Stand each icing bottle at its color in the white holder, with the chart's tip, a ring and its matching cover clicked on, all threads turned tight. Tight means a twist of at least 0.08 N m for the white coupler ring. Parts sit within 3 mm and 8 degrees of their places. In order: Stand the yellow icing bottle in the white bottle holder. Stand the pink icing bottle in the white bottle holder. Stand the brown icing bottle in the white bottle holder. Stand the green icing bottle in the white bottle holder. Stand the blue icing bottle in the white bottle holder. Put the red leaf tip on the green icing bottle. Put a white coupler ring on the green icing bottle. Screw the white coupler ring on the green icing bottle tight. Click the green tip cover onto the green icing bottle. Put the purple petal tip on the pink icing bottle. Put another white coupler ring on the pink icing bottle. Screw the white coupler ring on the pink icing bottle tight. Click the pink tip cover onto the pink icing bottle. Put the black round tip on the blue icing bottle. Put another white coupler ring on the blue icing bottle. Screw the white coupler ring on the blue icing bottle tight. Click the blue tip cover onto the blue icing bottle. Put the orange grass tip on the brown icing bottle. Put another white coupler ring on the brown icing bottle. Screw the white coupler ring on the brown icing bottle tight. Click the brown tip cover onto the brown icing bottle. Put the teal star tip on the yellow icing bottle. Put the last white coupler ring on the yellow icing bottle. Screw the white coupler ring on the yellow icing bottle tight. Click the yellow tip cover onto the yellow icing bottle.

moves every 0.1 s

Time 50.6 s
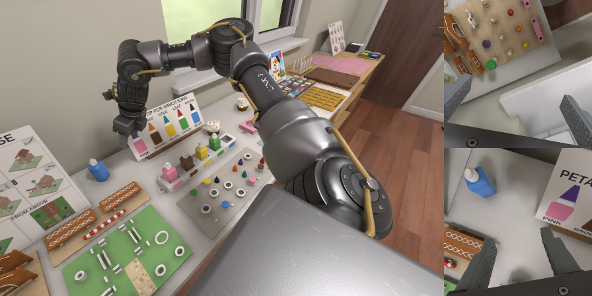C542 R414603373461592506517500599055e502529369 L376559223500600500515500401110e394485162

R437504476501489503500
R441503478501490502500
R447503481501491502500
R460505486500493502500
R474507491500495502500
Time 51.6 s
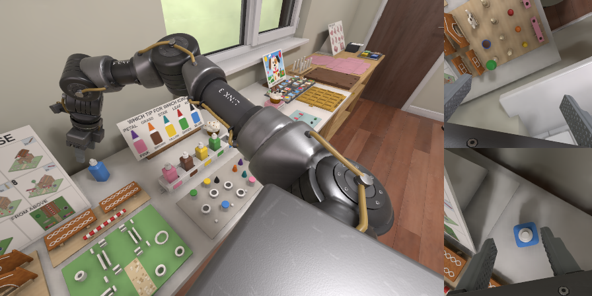C542 R385607362456590499499500600055e476534356 L376559223500600500515500401110e394485162

R499505501
R499514502
R498525504
R497534505
R496537504
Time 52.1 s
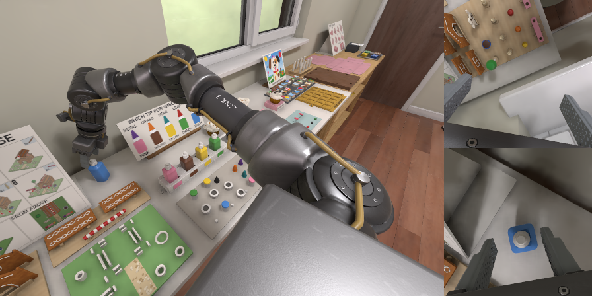C542 R384617363457590499499500600055e475539356 L376559223500600500515500401110e394485162

R497538502
R497532501e493519497
R498525500e495512497
R498516500e496507497
Re498506499
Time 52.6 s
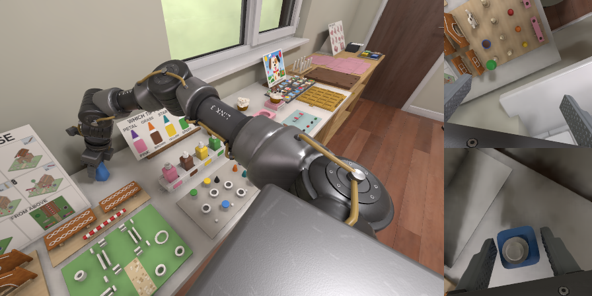C542 R383628363457590499499500600055e472547355 L376558223500600500515500401110e394485162

hold
hold
R501500500500500500481
hold
hold
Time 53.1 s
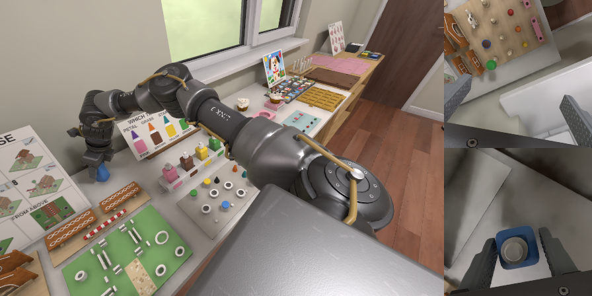C542 R383630363457590500499500600044e472548355 L376559223500600500515500401110e393485162

hold
hold
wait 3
R500490500
R500478500500501500500
R503461502500503500500
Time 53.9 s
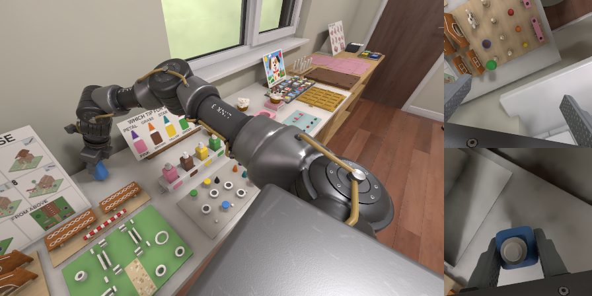C542 R383625363456590500500500600039e473546355 L376559223500600500515500401110e394485162

R510451504500506500500
R523446510500509500500
R536451515500511500500
R550466522500511500500
R558480526500510500500
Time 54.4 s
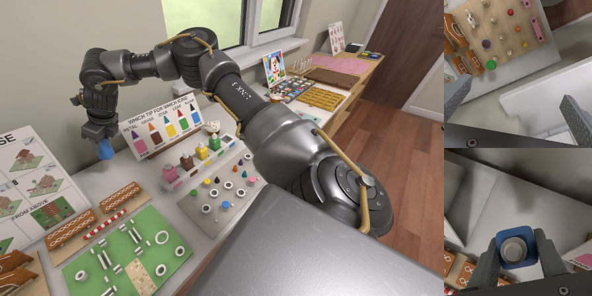C542 R397604370457590507515500599039e486532362 L376559223500600500515500401110e394485162

R563492528500509500500e559490527
R564495527500509500500
R565496527499509499500
R564495526499509499500
R563495527500509500500
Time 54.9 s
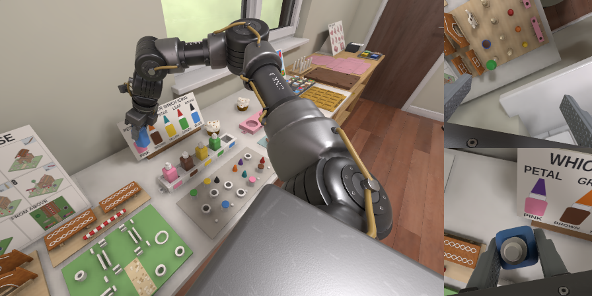C542 R427601383458590513529500596039e514529373 L376559223500600500515500401110e394485162

R564497527500509500500
R564496527500509500500
R564496527500508499500e558503502
R562495526500508499500
R563496526500509500500
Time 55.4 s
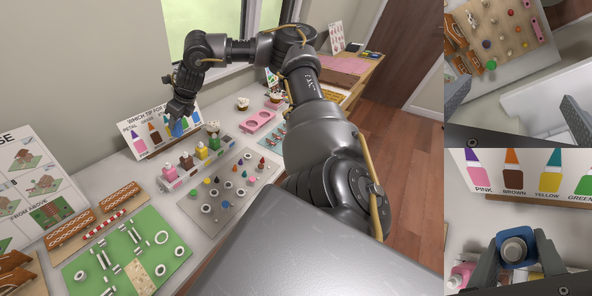C542 R454599394460590518541500591039e542531375 L376558223500600500515500401110e394485162

R564496526500509500500
R563496527500509500500
R563496527500509499500
R563498527500509499500
R560508526500510500500
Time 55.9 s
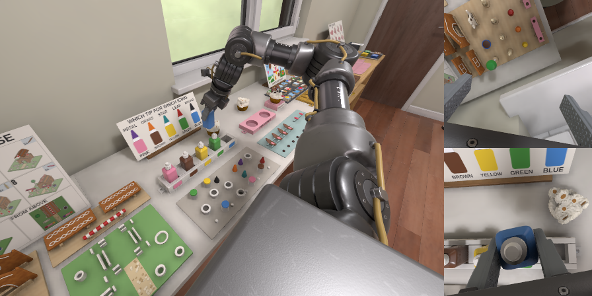C542 R487598408464590524555500583039e567539372 L376558223500600500515500401110e394485162

R555520524500511500500
R543534519500511500500
R529542512500509499500
R514539506500507500500
R505529502500505500500
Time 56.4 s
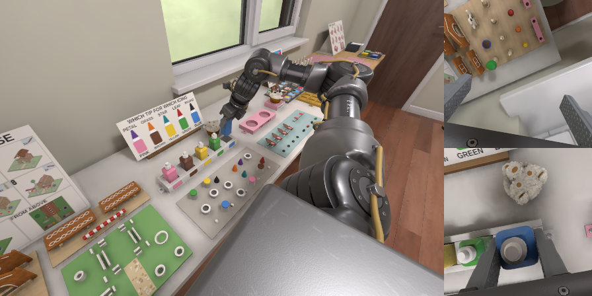C542 R503614414468590529567500574039e579549367 L376558223500600500515500401110e394485162

R501515500
R500506499
hold
hold
hold
R500503499
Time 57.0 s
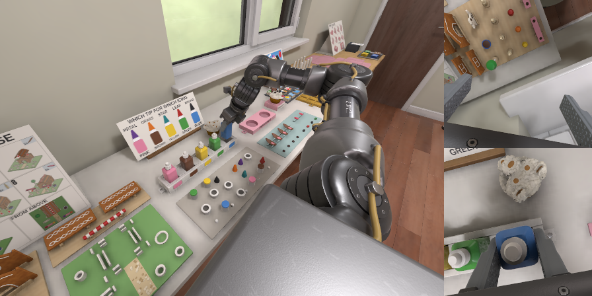C542 R503617414468590529568500573039e579550367 L376558223500600500515500401110e394485162

R500507498
R500511498
R500511499
R500513499
R500514499
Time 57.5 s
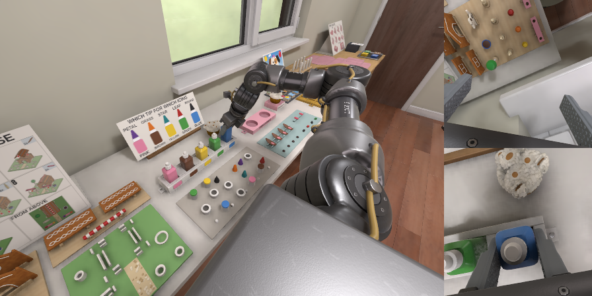C542 R503623414468590529568500573039e579551367 L376558223500600500515500401110e394485162

R500516499
R500514499
R500509499
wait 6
R499499499
hold
hold
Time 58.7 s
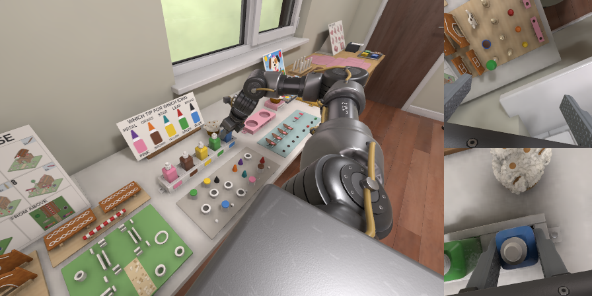C542 R503628414468590529568500573039e579552368 L376558223500600500515500401110e394485162

R499500499500500500513
hold
hold
hold
R501495500
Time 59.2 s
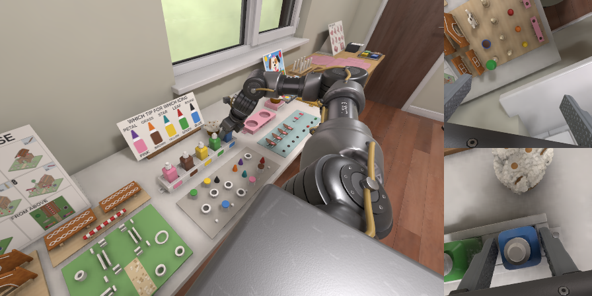C542 R503628414468590530568500573052e579552368 L376559223500600500515500401110e394485162

R501486500
R500474499499499499497
R500462497496497496500e491485503
R499453492493494491500e480474508
R496446484490491487500
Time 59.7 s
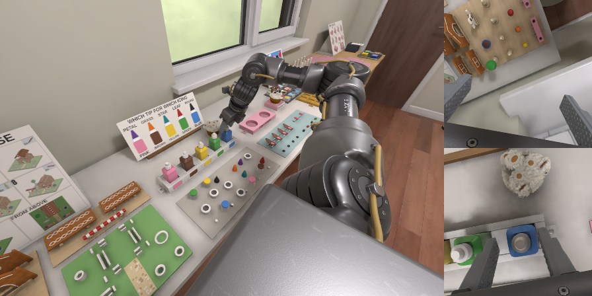C542 R503617413470592526566500575049e576548369 L376558223500600500515500401110e393485162

R492448473489490485500e462456510
R489455465489490485500e462444504
R488462460490491485500e463437497
R489470458492492487500e465444494
R490478461493493488500e469457493
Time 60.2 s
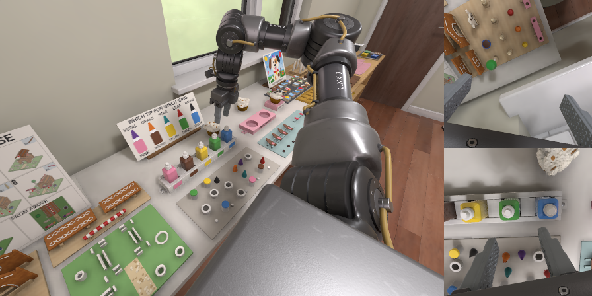C542 R498595397491599506553500585049e560524370 L376559223500600500515500401110e394485162

R492489471494494491500e475471495
R495497482496496493500e481481496
hold
R500501497
R500500499499500500500
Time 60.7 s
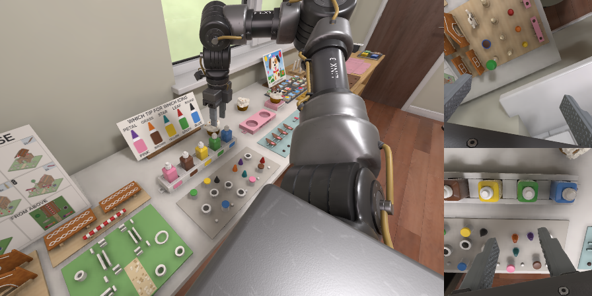C542 R496592389500600501548499588049e553515368 L376558223500600500515500401110e394485162

hold
R500500500
hold
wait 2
R501500501
hold
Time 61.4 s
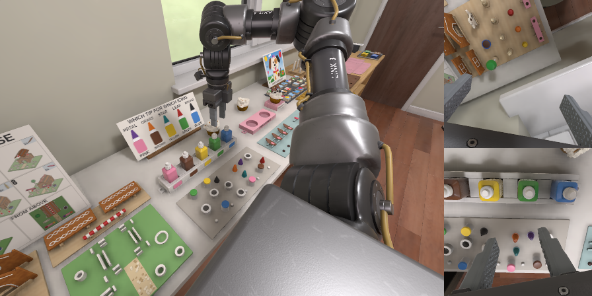C542 R496592389500600500548500588049e553516368 L376558223500600500515500401110e394485162

hold
hold
B500500498
B498500487
B495500468
R502500500 L501500501 B493500449
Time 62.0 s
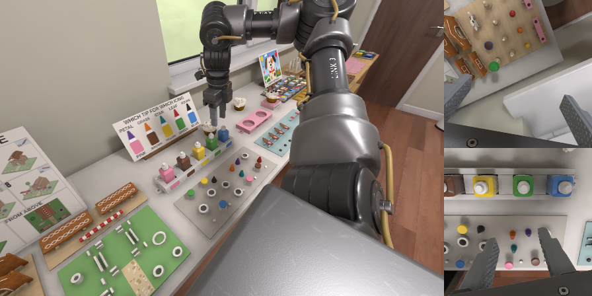C542 R496592389500600500548500588049e556516368 L376559223500600500515500401110e394485164

B492501436
R504501501 B491501434
B491500441
B493500455
R498498498 B496500474
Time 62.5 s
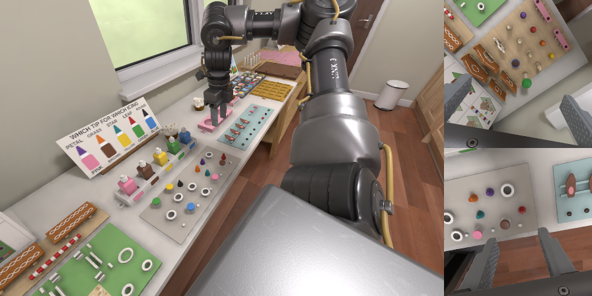C542 R496592389500600500548500588049e553516368 L376558223500600500515500401110e393485162

R497499499
R496500500 L499500499
L499500499
hold
hold
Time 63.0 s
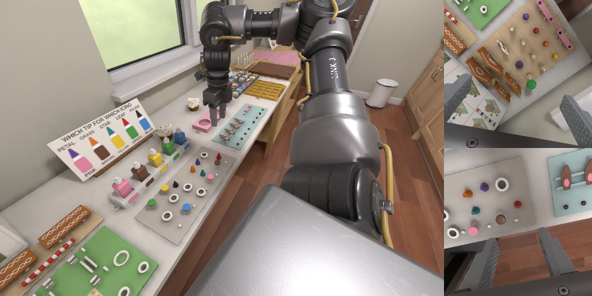C542 R496592389500600500548500588049e553516368 L376559223500600500515500401110e394485162

hold
hold
hold
R499507499500502500478
R499515498500505500500
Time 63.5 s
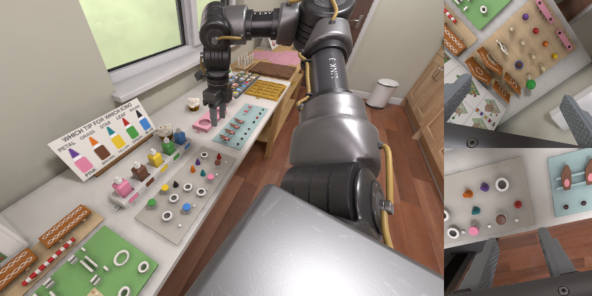C542 R496593389500600500548500588049e553516369 L376558223500600500515500401110e394485162

R499527498500510500500
R500536500500513500500
R500547500500516500500
R500553500500518500500
R500551500500518500500
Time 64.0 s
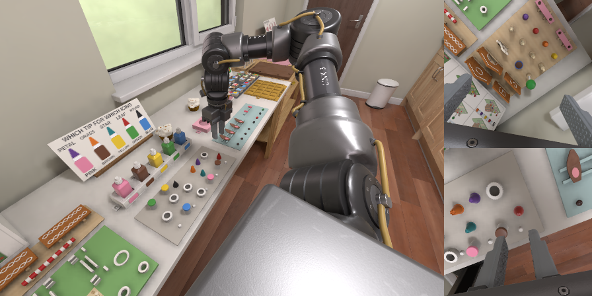C542 R496611388501600500566500575027e552525372 L376558223500600500515500401110e394485162

R500544500500516501500
R500532500500512501500
R501521499500508500500
R500511500501504500500
hold
